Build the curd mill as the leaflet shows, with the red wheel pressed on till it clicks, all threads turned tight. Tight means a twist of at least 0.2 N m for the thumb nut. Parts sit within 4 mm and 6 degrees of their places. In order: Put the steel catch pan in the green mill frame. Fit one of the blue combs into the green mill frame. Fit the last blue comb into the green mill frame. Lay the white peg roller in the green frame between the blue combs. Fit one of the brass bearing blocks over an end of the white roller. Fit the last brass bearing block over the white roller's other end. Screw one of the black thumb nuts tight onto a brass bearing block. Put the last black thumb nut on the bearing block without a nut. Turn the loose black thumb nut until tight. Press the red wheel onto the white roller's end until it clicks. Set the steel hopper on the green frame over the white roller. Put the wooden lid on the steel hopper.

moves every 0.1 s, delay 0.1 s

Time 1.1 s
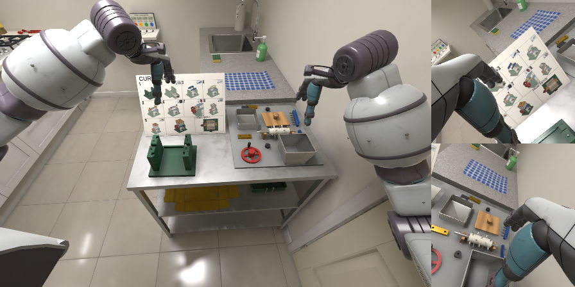C548 R577592375500600500516500599119t521486652i530630654m506630655e623611277 L451584392500600500484500401119t521513652i530370654m506370654e357572305

hold
L506499504t500497501i500503501m500504500
L515498510500499500500t500493501i500507501m500507500
L526497518500498500500t500490501i500510501m500510500
L536497525500498500500t500490500i500510500m500510500
L542496529500498500500t500490500i500509500m500511500
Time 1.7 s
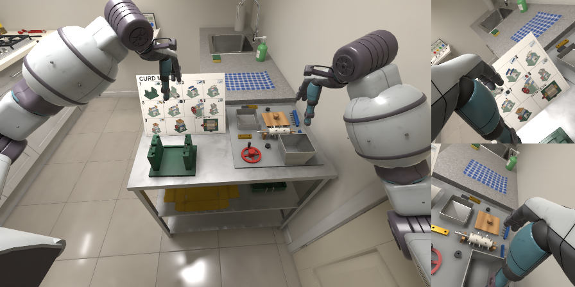C548 R577592376500600500516500599119t521486652i530630654m506630655e623611277 L461582399501600500486500401101t522503653i530382655m506381654e368574315

L544496530500497501500t500490500i500509500m500511500
L544497530501497501500t500489500i500510500m500511500
L544498530501497500500t500489500i500510500m500510500
L544500530501497500500t500489500i500510500m500510500e544496526
L544502531t500490500i500510500m500510500e544494524
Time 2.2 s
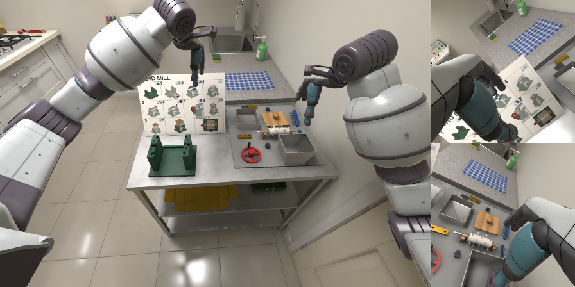C548 R577592375500600500516500599119t521486652i530630654m506630655e623611277 L485581415500600499492499400068t522486653i530398655m506398654e393574333

L544504531501498500500t500490500i500511500m500511500e545496521
L544507530501497500500t500492500i500505500m500505500e546497518
L543508530502497500500t500498500i500504500m500504500e546496516
L543510530502497500500t500498500e546496513
L542514530t500495499i500507499m500503499e546497511
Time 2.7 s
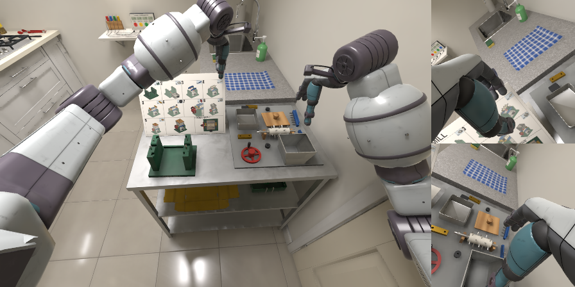C548 R577592376500600500516500599119t521486652i530630654m506630655e623611277 L509585432500600499496499400048t522477653i530408655m506408654e419571343

L542516530501498500500t500499500i500501500m500501500e546496509
L540521529501497500500i500499500e546497507
L539525527502497500500e545499504
L535530525502498499500e542501501
L532535522502498499500
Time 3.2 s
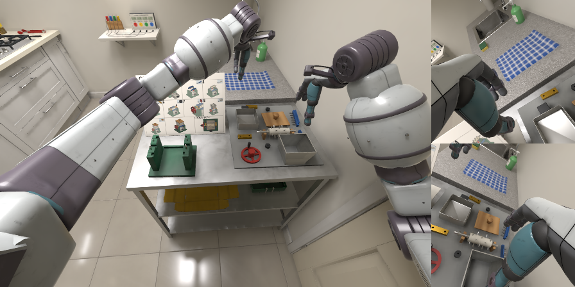C548 R577592375500600500516500599119t521486652i530630654m506630655e622611276 L530596446500600499500499400046t521475653i530409655m506409654e445569346

L526542519
L521549515501499500500
L514552511501499500500
L509553507
L503553504e508519493
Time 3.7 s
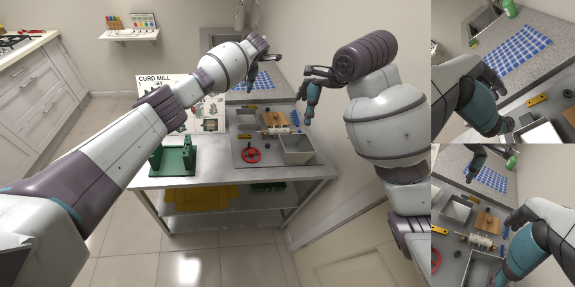C548 R577592376500600500516500599119t521486652i530630654m506630655e622611276 L540618454499600499502499400046t521475653i530409655m506409654e460573344

L500552502e505519493
L499544501e504517493
L499534499e504513494
L499519500501499500500
L499508500
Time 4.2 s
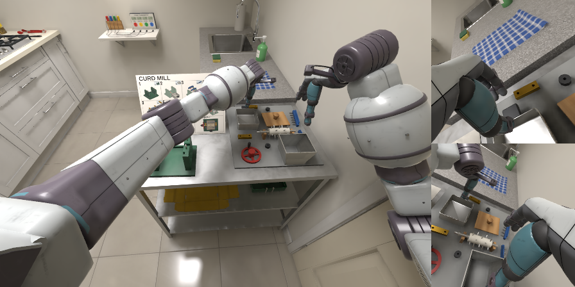C548 R577592376500600500516500599119t521486652i530630654m506630655e623611277 L541641454500600500503500400046t521475653i530409655m506409654e465582341

hold
hold
L500501500
L502508498500500499500
L503514496
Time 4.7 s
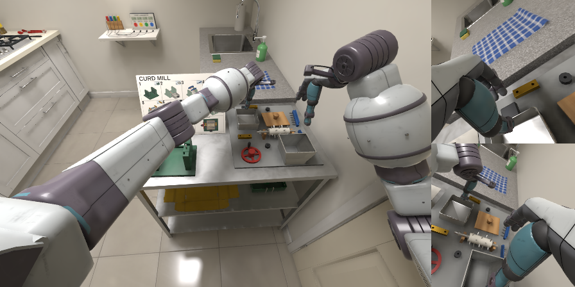C548 R577592376500600500516500599119t521486652i530630654m506630655e623611277 L541643454500600500503500400046t521475653i530409655m506409654e465583340

L502518497
L501516499500501500500
L501511500
L501504500
hold
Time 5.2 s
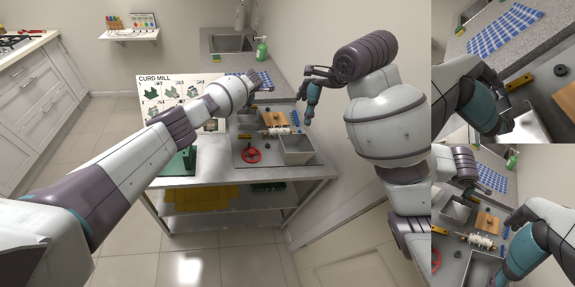C548 R577592375500600500516500599119t521486652i530630654m506630655e623611276 L542650453501600500502500400046t521475653i530409655m506409654e467585339

hold
Lt500498500i500502500m500502500
Lt500495500i500506500m500505500
Lt500495500m500505500
Lt500495500i500506500m500505500
Lt500496500i500506500m500505500
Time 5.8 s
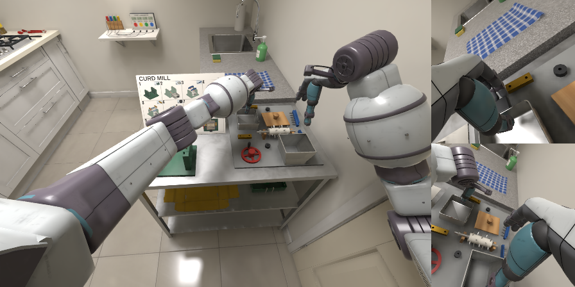C548 R577592376500600500516500599119t521486652i530630654m506630655e623611276 L542650453501600500502500400036t522471653i530414655m506414654e467585339

Lt500496500i500506500m500505500
Lt500499500i500503500m500505500
Lt500494499i500505499m500502500
Lt501480495i500512496m500505498
Lt503468490i500520493m500508496
L500498500t503465488i500522492m500510496
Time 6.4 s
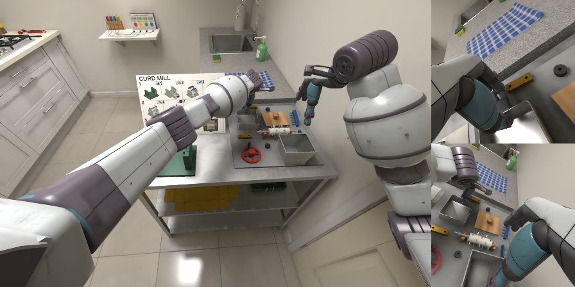C548 R577592376500600500516500599119t521486652i530630654m506630655e623611277 L542650453501600500502500400027t522467653i530420655m506419654e467585339

L500488500t504465488i499523492m500512496
L500475500
L500460500
L499450499t504464487m501510496e489481509
L498445497499501500500e486480510
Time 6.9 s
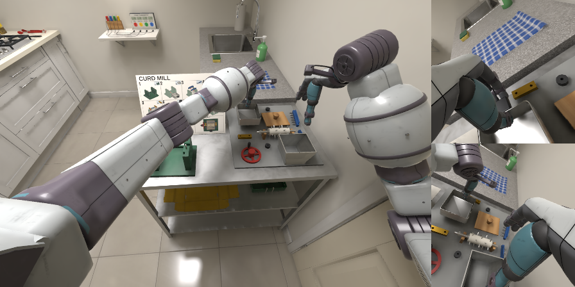C548 R577592375500600500516500599119t521486652i530630654m506630655e623611276 L542635453501600501502501400027t522467653i529420654m506420654e462581341

L497445494499503500500e483482509
L494448488499506500500e476486507
L491449481499510500500e469489506
L486456473499514500500e460495503
L482466467499517500500
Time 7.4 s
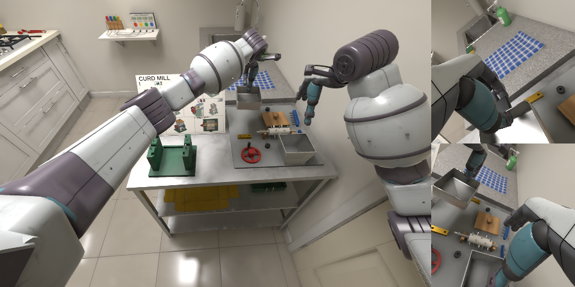C548 R577592376500600500516500599119t521486652i530630654m506630655e622611276 L538607445501600501488501401027t522467653i529420654m506420654e446575345

L481477463498518500500
L481484462498519500500
L481492462498519500500
L481495462498520500500e459507491
L481497462498520500500e461505490
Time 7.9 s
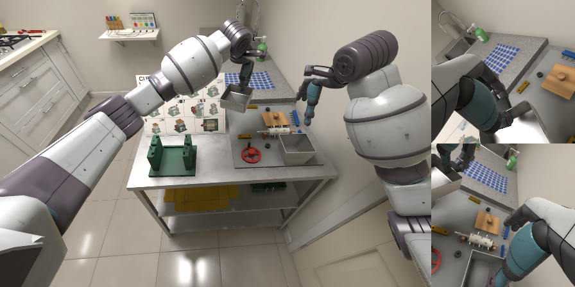C548 R577592375500600500516500599119t521486652i530630654m506630655e623611276 L528599425501600501455501411027t522467653i529420654m506420654e422580341

L481497462498519500500e463504490
L481498462498519500500
L481498462498520500500
L481496462498520500500
L481497462498519501500
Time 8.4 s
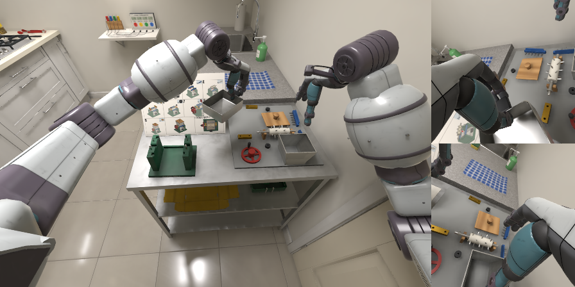C548 R577592375500600500516500599119t521486652i530630654m506630655e623611276 L518598404501600501426501433027t522467653i529420654m506420654e403582334

L481497462498519501500
L481496462498519500500
L481497462498519500500
L481498463498520500500
L481498464498520501500
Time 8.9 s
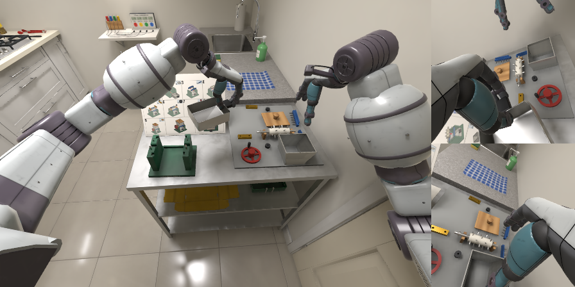C548 R577592375500600500516500599119t521486652i530630654m506630655e623611276 L508596383501600501407501463027t522467653i529420654m506420654e389583327

L481499464498519501500
L482499465499519500500
L481500466499519500500
L481501468498520501500e483496489
L481502469498520501500
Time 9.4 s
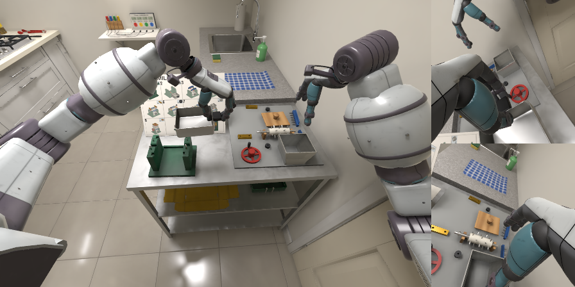C548 R577592375500600500516500599119t521486652i530630654m506630655e623611277 L497596365500600501400500498027t522467653i529420654m506420654e378583320

L481502470499519501500
L481504471498519501500
L482504472498519501500
L482505474499519501500
L481506475499520500500
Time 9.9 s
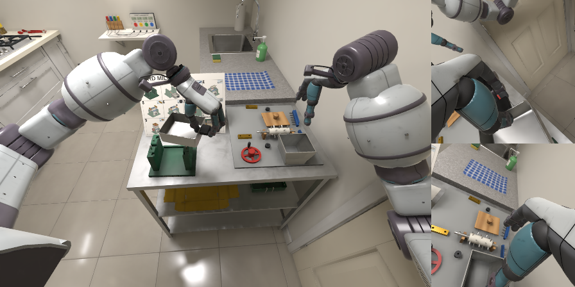C548 R577592376500600500516500599119t521486652i530630654m506630655e623611277 L487598350500600500406500533027t522467653i529420654m506420654e371583314

L481506475499520500500
L481507476499519501500
L482507476499519501500
L482507476499519501500
L481507477499519501500
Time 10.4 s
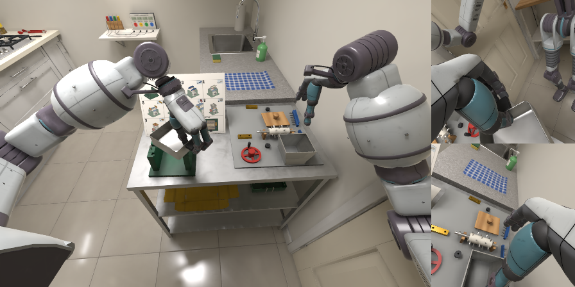C548 R577592376500600500516500599119t521486652i530630654m506630655e623611277 L477602336500600500423500564027t522467653i529420654m506420654e366584309

L481507477499519501500
L481507476499519501500
L481507476500520501500
L481507476500520501500
L482507476499519501500
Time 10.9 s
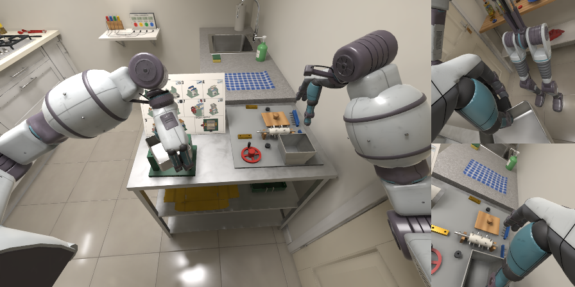C548 R577592376500600500516500599119t521486652i530630654m506630655e623611277 L467606323500600501451500587027t522467653i529420654m506420654e362584304

L482507477499519501500e492495495
L481508477500519501500e488485496
L481508477500519501500e488483496
L481510476499519501500e488482495
L482515476499519500500e489487493
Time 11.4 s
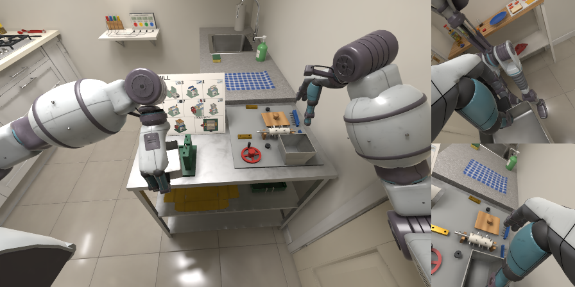C548 R577592376500600500516500599119t521486652i530630654m506630655e623611276 L457610310499600500485500599027t522467653i529420654m506420654e356577301

L482525477500518500500e491498490
L484535479500517501500e492501490
L489544486500511501500e495501492
L495548496500505500500e498507493
L498550505e502515495
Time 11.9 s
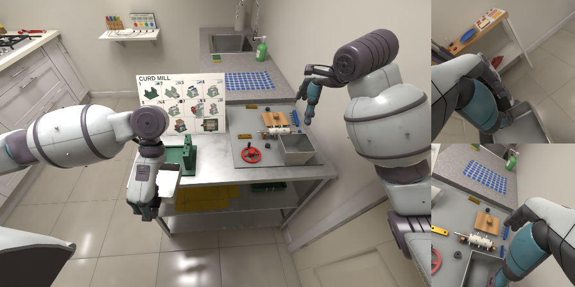C548 R577592376500600500516500599119t521486652i530630654m506630655e623611277 L450631302499600500509500600027t522467653i529420654m506420654e352578296

L499545514e505515498
L499529521
L499515520
L500505513
hold
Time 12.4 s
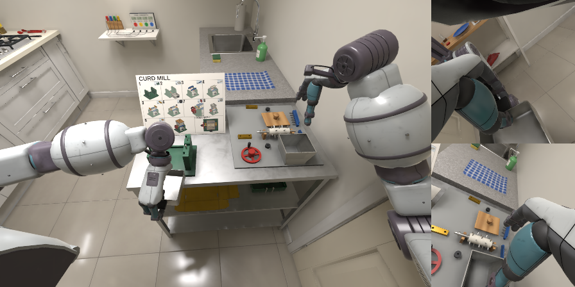C548 R577592375500600500516500599119t521486652i530630654m506630655e623611276 L449645310499600499509501600027t522467653i529420654m506420654e355582296

hold
hold
L500499500501500500500
L499499502502501500500
L498499504
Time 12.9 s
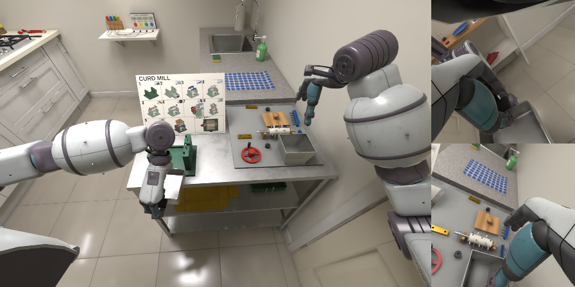C548 R577592375500600500516500599119t521486652i530630654m506630655e623611276 L449645310499600501510500600027t522467653i529420654m506420654e355582296

L497500504
L497500504501500500500
L498500504
L499499505
L500499505
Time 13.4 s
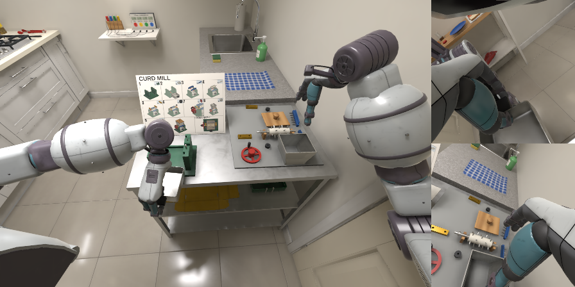C548 R577592375500600500516500599119t521486652i530630654m506630655e623611276 L448645313499600501510499599027t522467653i529420654m506420654e355582296

L500500505
L498500504
L497499504
L496499503
L496500503
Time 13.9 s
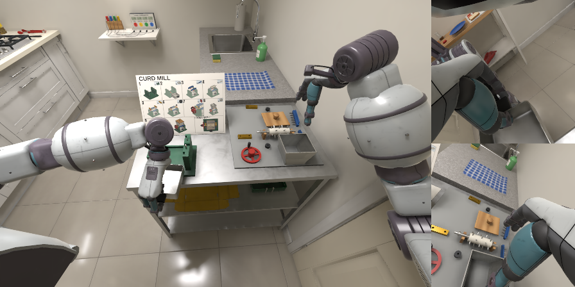C548 R577592375500600500516500599119t521486652i530630654m506630655e623611276 L447645315499600501510499599027t522467653i529420654m506420654e355582297

L498500504
L500499505501499500500
L501499505
L501499505501499500500
hold
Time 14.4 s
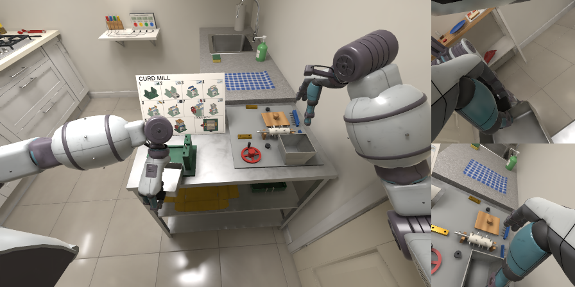C548 R577592375500600500516500599119t521486652i530630654m506630655e623611276 L447645318499600502509498600027t521467653i529420654m506420654e355581297

hold
L500500500
hold
L501500501500499500500
L505500509500496500500
L509500518499493499500
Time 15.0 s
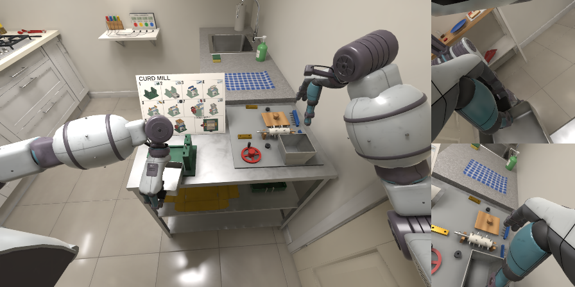C548 R577592375500600500516500599119t521486652i530630654m506630655e623611277 L447645319499600502507498600027t521467653i529420654m506420654e355582297

L509501525499493499500
L507501529500494500500
L504500530501496500500
L501499531
L499500531
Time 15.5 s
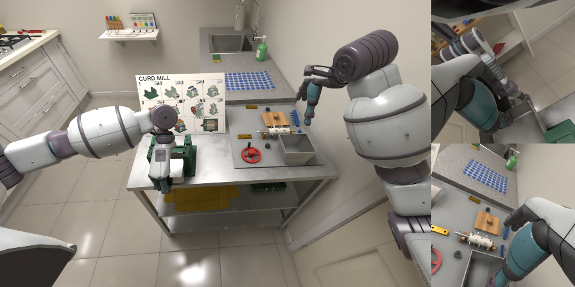C548 R577592375500600500516500599119t521486652i530630654m506630655e623611276 L450646335500600500497500600027t521467653i529420654m506420654e361584304

L499501530e510492515
L499502525e507486516
L500503519e506490511
L500503510
hold
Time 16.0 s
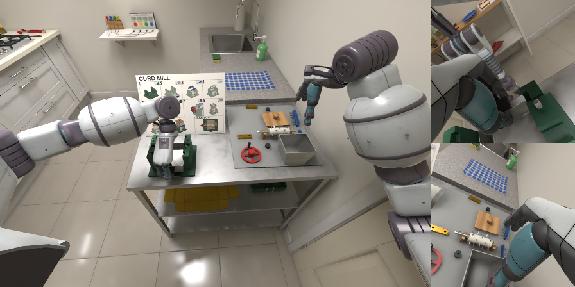C548 R577592375500600500516500599119t521486652i530630654m506630655e622611276 L450647346500600500497500600027t521467653i529420654m506420654e365581310

hold
hold
L500500500
L500502501
L500503501
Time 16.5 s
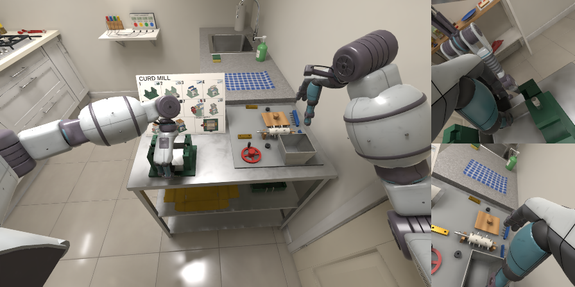C548 R577592376500600500516500599119t521486652i530630654m506630655e623611277 L450648347500600501497499600027t521467653i529420654m506420654e366581310

L500502500
hold
hold
R489503497503498500500t500501500 L500501500499500500500t502473492i500517495m500509497
R477507493506496501500i500499500m500499500 Lt501491498i500506499m500503499
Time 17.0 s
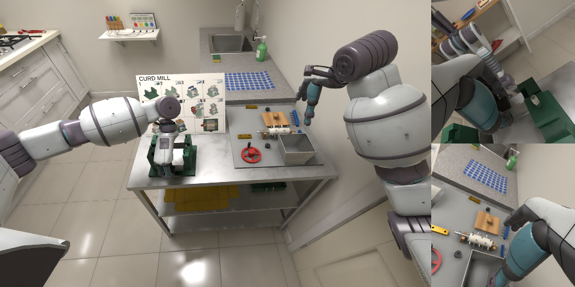C548 R575592375500600502515498599119t521487652i530630654m506630655e622612276 L450648347500600500497500600027t521467653i529420655m506419654e366581310

R464512490509494502500 Lt500501500i499500500m500499500
R456513487511493502500t500499500 Li500499500
R451515485513492502500i500501500 Lm500499500
R451517485514491502500 L499499500t500500499i500499500m500499500
R453520483514491502500 L500489500t500502500i500497500m500497500
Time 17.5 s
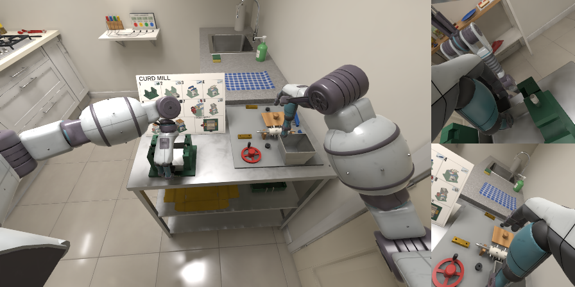C548 R552600369496597522502478597119t521486652i530630654m506629654e616624265 L450648347500600500497500600032t521470653i529418655m506417655e366581310

R455523480515490503500 L501476501t500505500i500493500m500494500
R460526477515490503500 L503462502500498500500t500504500i500495499e496479507
R465530475515490503500 L506456505500495500500t500502500e497471510
R472532474516490503500 L513460512500490500500t500499500e502478511
R478534473516490503500 L520470517500485499500i501500500
